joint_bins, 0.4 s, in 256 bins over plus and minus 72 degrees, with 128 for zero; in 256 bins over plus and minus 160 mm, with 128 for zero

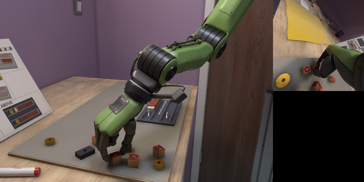R joints 14 24 76 -63 22, 525 -417 35, -14 -17 -98, 89 -45 -5, 12, tips 15 27 124, 15 65 126, 6 43 74, -10 40 66. Torso joints 889. Base. Camera 892 -150 320, -83 -48 -29, -50 87 0

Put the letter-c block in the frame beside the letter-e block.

128 128 127 128 128 0 129 136 126 130 119 125 128 128 127 128 128 126 128 128 128 128
